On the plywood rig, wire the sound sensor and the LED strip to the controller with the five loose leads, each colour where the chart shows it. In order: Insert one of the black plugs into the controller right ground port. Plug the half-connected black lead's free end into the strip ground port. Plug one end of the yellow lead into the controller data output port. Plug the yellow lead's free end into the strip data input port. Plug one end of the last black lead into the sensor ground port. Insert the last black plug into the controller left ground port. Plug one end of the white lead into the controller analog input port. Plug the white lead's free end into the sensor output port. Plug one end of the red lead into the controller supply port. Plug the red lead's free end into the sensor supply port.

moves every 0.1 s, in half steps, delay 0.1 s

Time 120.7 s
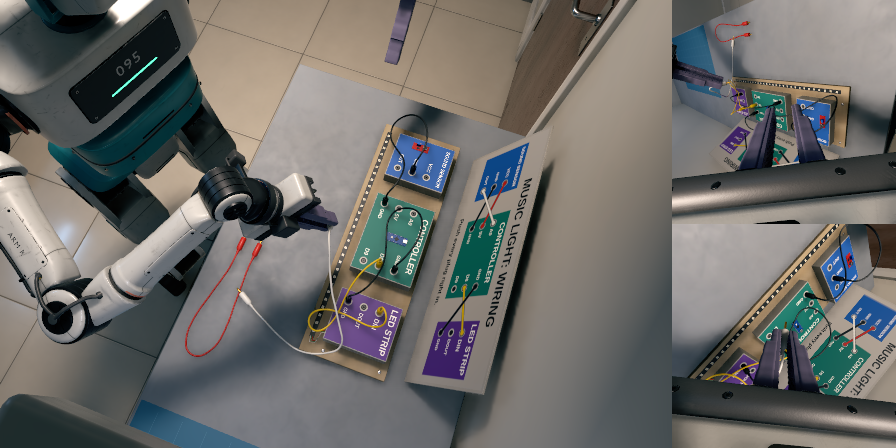C570 R499727336555582513575444534010e403702291 L527709408479574437521567571023e490680501

R571496540452472487500e566468553
R570504536452472490500e562470557
R568512532452472493500e553472557
R569520526451472494500e548478559
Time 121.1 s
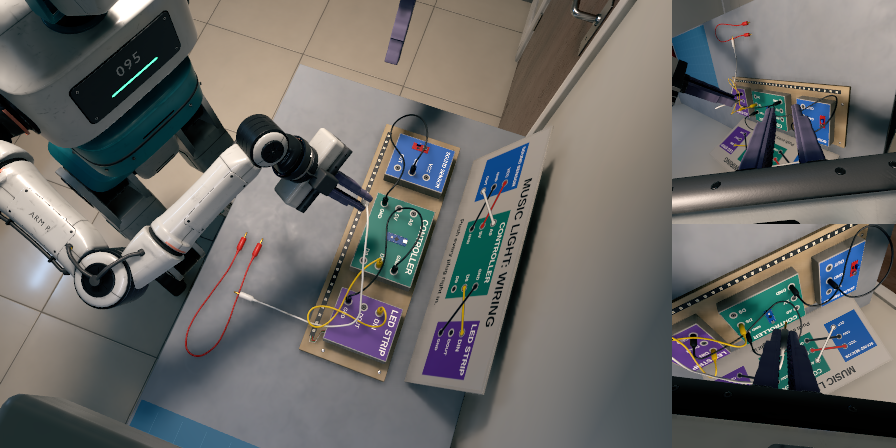C570 R515726344561579496560457568010e418694302 L527709408479574437521567571023e490681501

R566528523451472494500
R565538519449474496500
R563550515453478497500
R555564506472486499500
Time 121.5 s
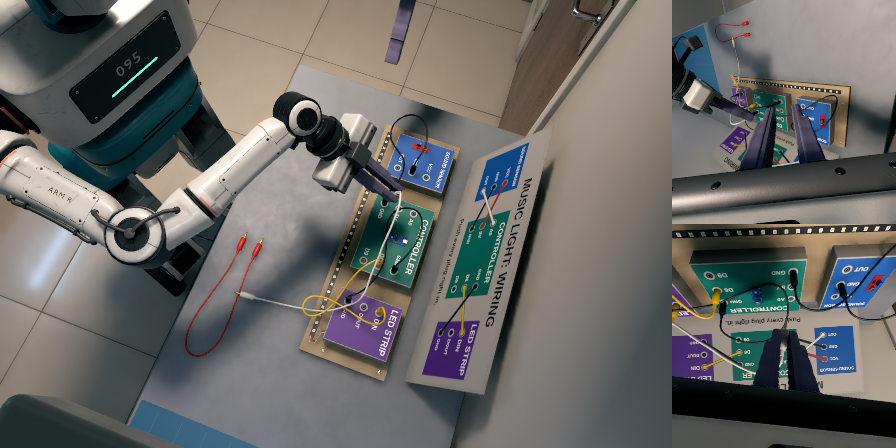C570 R530732350566573479542487590010e428690316 L527709408479574437521567571023e490681501

R545570499489494500500
R527558497497498500500
R509540497
R501522499
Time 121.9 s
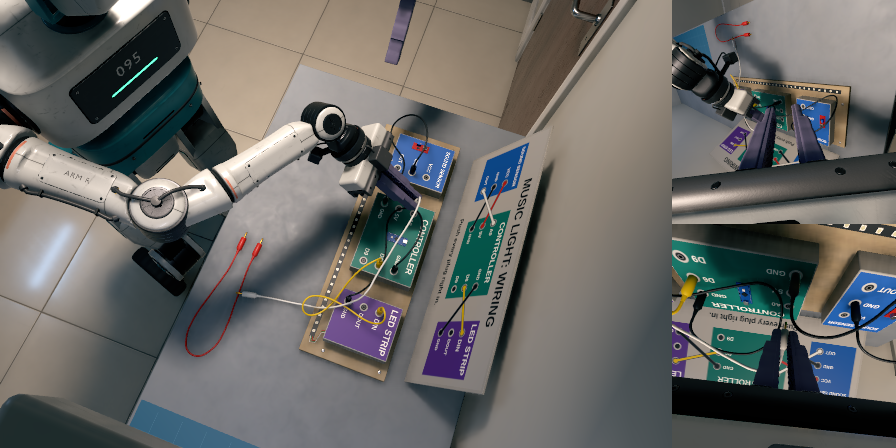C570 R540745350567569473536501593010e432694326 L527709408478574437521567571023e490681501

hold
hold
hold
R499508501
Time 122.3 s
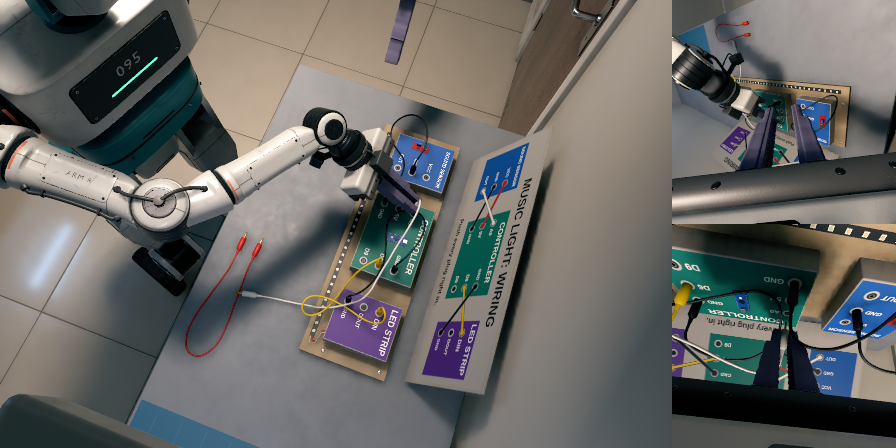C570 R540747350567569474536500593010e432695327 L527709408478574437521567571023e490681501

R500516503
R500520503
R499518501501500501500
R499516499
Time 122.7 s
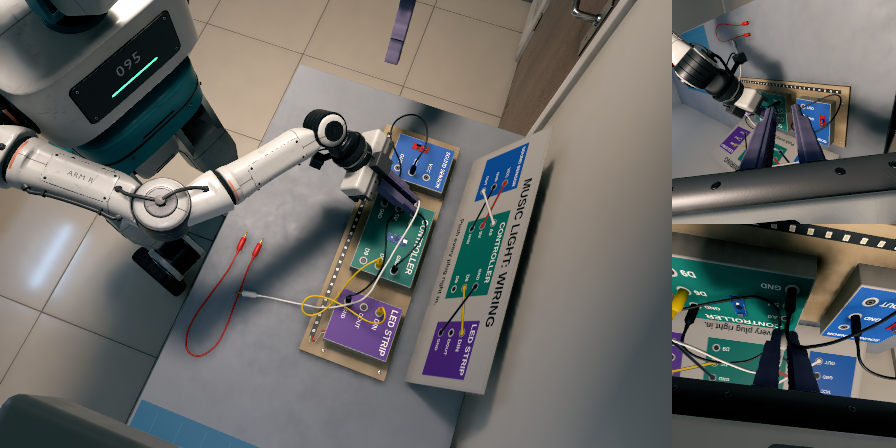C570 R540750351567569474536500593010e432696328 L527709408478574437521567571023e490681501

R499514499
R499512501
hold
hold
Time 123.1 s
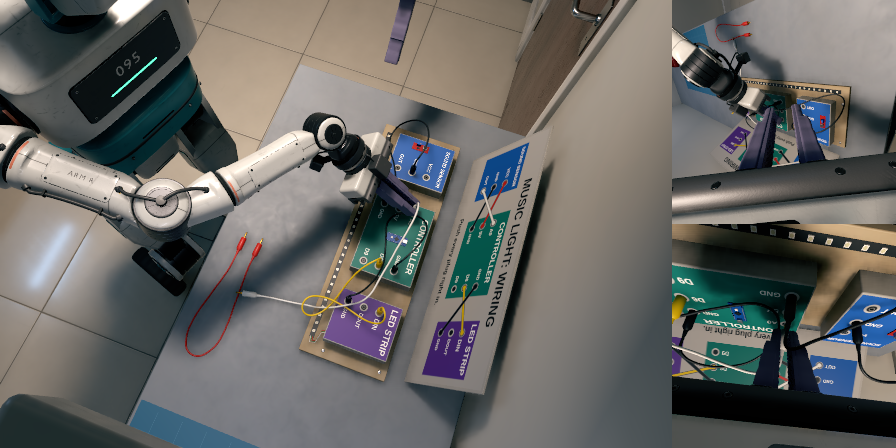C570 R540752350567569474536500593010e432697328 L527709408479574437521567571023e490680501

R499512501501500504500
R499514501
hold
hold
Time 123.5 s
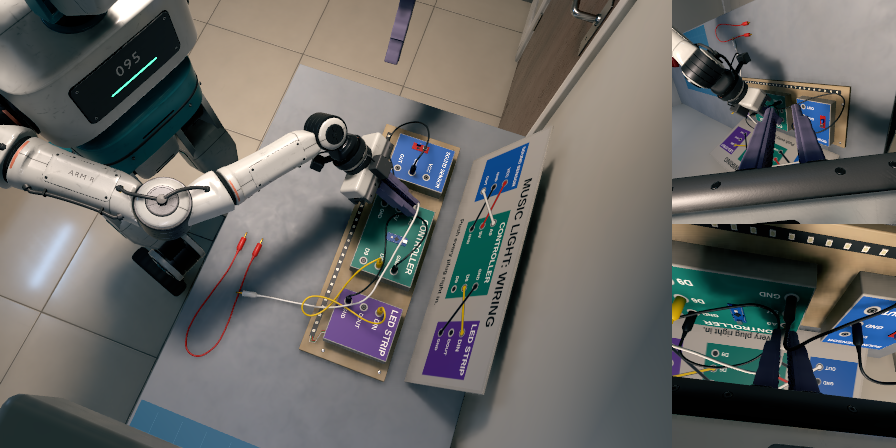C570 R540753350567570474536500593010e432697328 L527709408478574437521567571023e490680501

R499510501501488501500
R499512501501476501500
R499512501503472503500
R499510501503474503500
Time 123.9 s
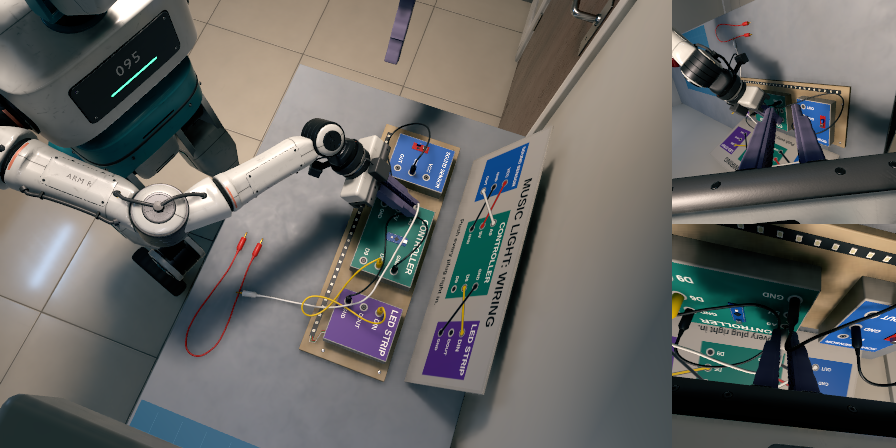C570 R540753350569569480528500596010e431697324 L527709408478574437521567571023e490680501

R497512503
R497516503500496503500
R497524503500498506500
R496534504
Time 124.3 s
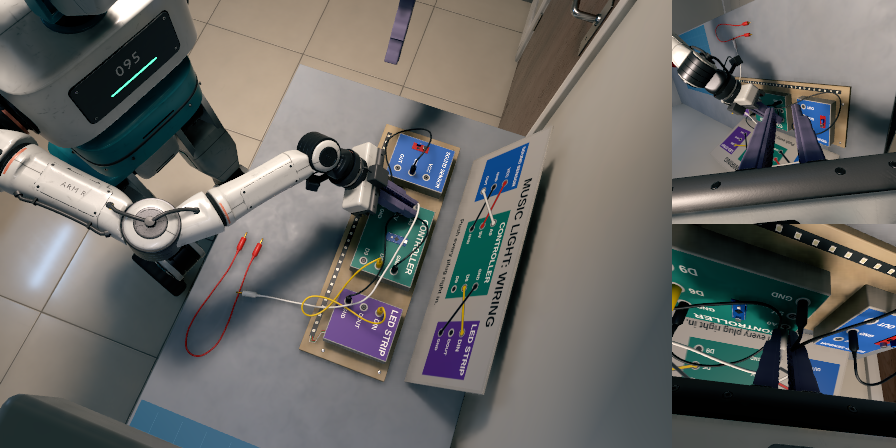C570 R540753350571569488517500599010e429698320 L527709408479574437521567571023e490680501

R494540503503500509500
R494544503
R494540503
R494538503
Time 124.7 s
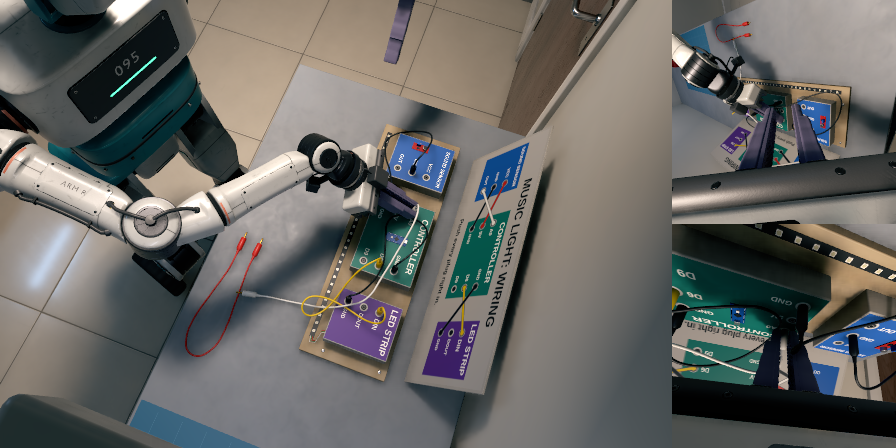C570 R540754350571569488517500599010e429698320 L526709408479574437521567571023e490680501

R494528503501500507500e498514504
R497518503503500506500
R497516503
hold
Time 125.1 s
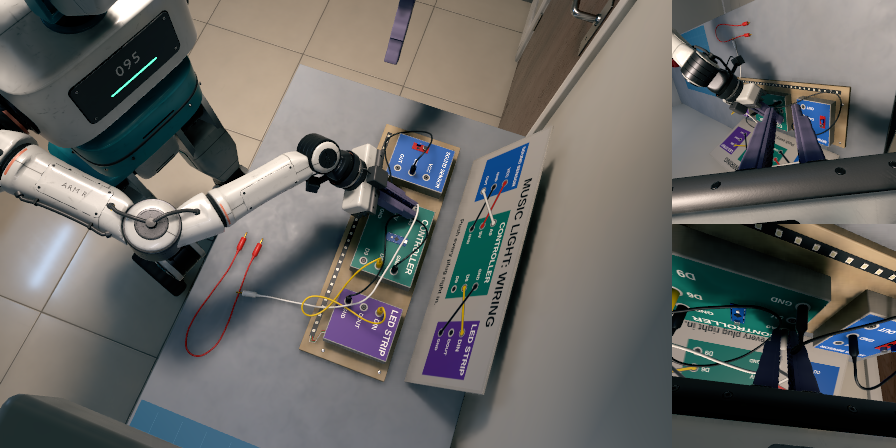C570 R540754350571569488517500599010e428699320 L527709408479574437521567571023e490681501

hold
R497510503501498501500
R500504503
R500504503501500501500
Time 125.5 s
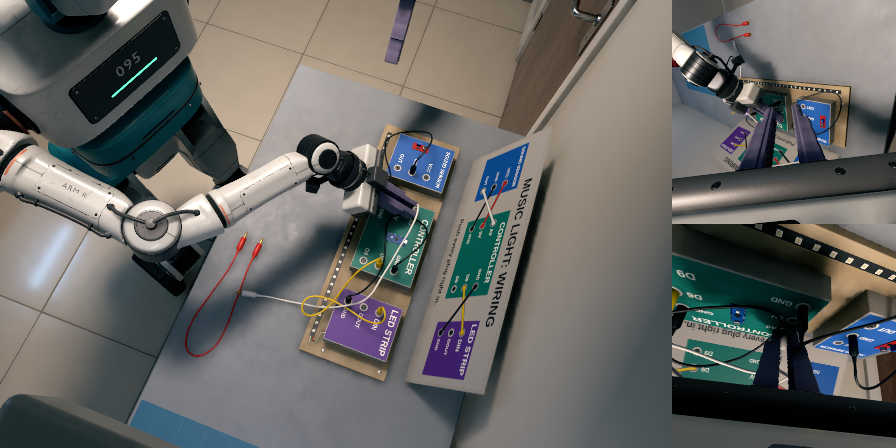C570 R540754350571569488516500599010e428699320 L527709408479574437521567571023e490681501

hold
hold
R500506503
R500508503501500501513
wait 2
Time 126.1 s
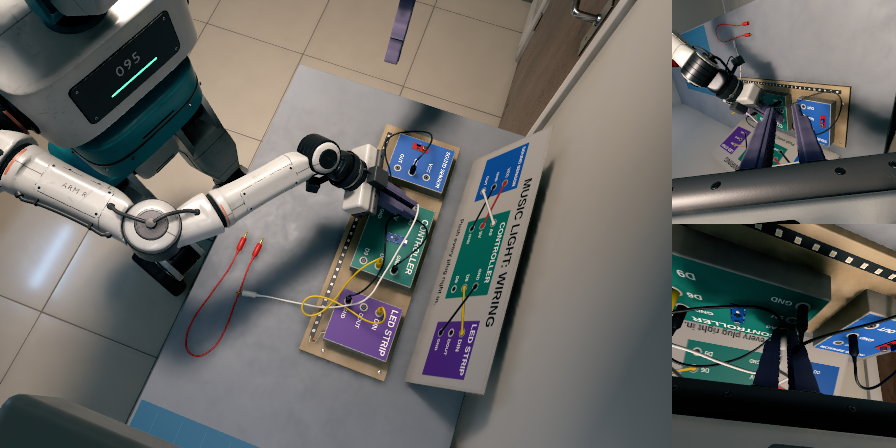C570 R540754350571569488517500599010e428699320 L527709408479574437521567571023e490681501

hold
R499506501500500500500
hold
hold
R489496502
